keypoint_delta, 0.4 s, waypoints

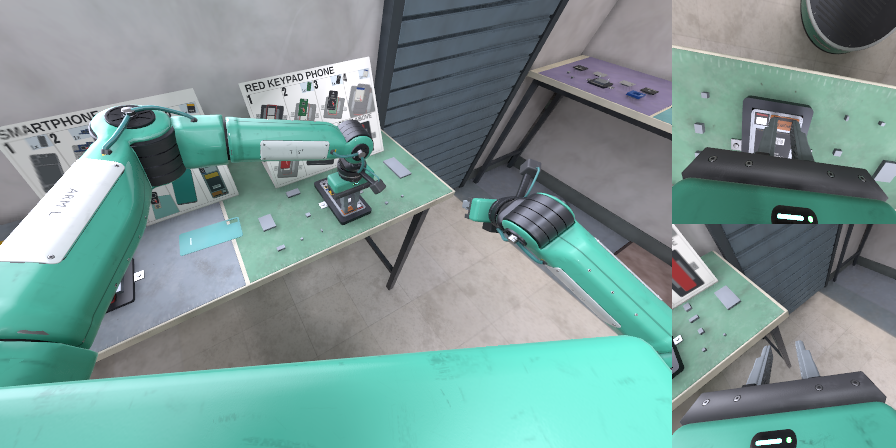R 351 449 408, 9 65 76, 99 -1 -11, 34. L 37 511 461, 0 100 0, -88 0 -47, 19. Base. Camera 1387, 0 79 61, 100 0 0

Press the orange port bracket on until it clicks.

R500500500500500500500500500 L500499501507500503491501495 B501499500
